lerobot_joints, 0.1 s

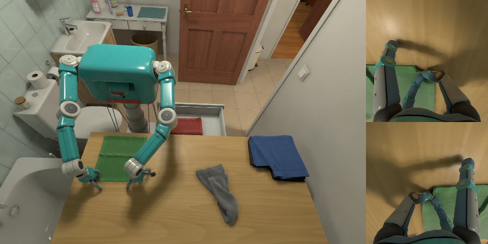R joints 88 5 -113 17 132 -75 -112, 597 -91 852, -6 5 -100, -71 70 8, 1, tips 0 3 120, 84 0 118, 0 18 121, -76 0 122. L joints 79 27 -78 48 -87 79 81, 584 162 854, -6 -6 -100, 70 71 -8, 0, tips 0 -4 120, 75 0 122, 0 -17 122, -76 0 122. Torso joints 449. Base. Camera 884 380 1881, -57 2 -82, -3 100 4
{"right_j1.pos": 88.4, "right_j2.pos": 5.4, "right_j3.pos": -113.5, "right_j4.pos": 16.8, "right_j5.pos": 131.5, "right_j6.pos": -75.3, "right_j7.pos": -112.1, "right_grip.pos": 1, "right_thumb_x.pos": 0.0, "right_thumb_y.pos": 2.9, "right_thumb_z.pos": 120.0, "right_index_x.pos": 84.0, "right_index_y.pos": 0.0, "right_index_z.pos": 118.2, "right_middle_x.pos": 0.0, "right_middle_y.pos": 17.7, "right_middle_z.pos": 120.8, "right_ring_x.pos": -76.2, "right_ring_y.pos": 0.0, "right_ring_z.pos": 121.9, "left_j1.pos": 78.5, "left_j2.pos": 26.8, "left_j3.pos": -78.4, "left_j4.pos": 48.2, "left_j5.pos": -87.2, "left_j6.pos": 78.8, "left_j7.pos": 80.8, "left_grip.pos": 0, "left_thumb_x.pos": 0.0, "left_thumb_y.pos": -3.5, "left_thumb_z.pos": 119.8, "left_index_x.pos": 75.0, "left_index_y.pos": 0.0, "left_index_z.pos": 122.0, "left_middle_x.pos": 0.0, "left_middle_y.pos": -16.5, "left_middle_z.pos": 121.8, "left_ring_x.pos": -75.8, "left_ring_y.pos": 0.0, "left_ring_z.pos": 121.9, "t1.pos": 448.5, "forward.pos": 0.0, "left.pos": 0.0, "turn_left.pos": 0.0}

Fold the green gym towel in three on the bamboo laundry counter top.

{"right_j1.pos": 92.5, "right_j2.pos": 11.9, "right_j3.pos": -113.8, "right_j4.pos": 31.6, "right_j5.pos": 130.3, "right_j6.pos": -70.9, "right_j7.pos": -107.0, "right_grip.pos": 0, "right_thumb_x.pos": 0.0, "right_thumb_y.pos": 23.3, "right_thumb_z.pos": 101.9, "right_index_x.pos": 84.4, "right_index_y.pos": 0.0, "right_index_z.pos": 118.2, "right_middle_x.pos": 0.0, "right_middle_y.pos": -15.1, "right_middle_z.pos": 97.9, "right_ring_x.pos": -75.8, "right_ring_y.pos": 0.0, "right_ring_z.pos": 122.0, "left_j1.pos": 79.5, "left_j2.pos": 28.8, "left_j3.pos": -78.5, "left_j4.pos": 52.3, "left_j5.pos": -87.3, "left_j6.pos": 79.6, "left_j7.pos": 81.8, "left_grip.pos": 0, "left_thumb_x.pos": 0.0, "left_thumb_y.pos": -23.7, "left_thumb_z.pos": 101.7, "left_index_x.pos": 75.3, "left_index_y.pos": 0.0, "left_index_z.pos": 122.3, "left_middle_x.pos": 0.0, "left_middle_y.pos": 18.2, "left_middle_z.pos": 95.8, "left_ring_x.pos": -75.7, "left_ring_y.pos": 0.0, "left_ring_z.pos": 122.0, "t1.pos": 448.7, "forward.pos": 0.0, "left.pos": 0.0, "turn_left.pos": 0.0}
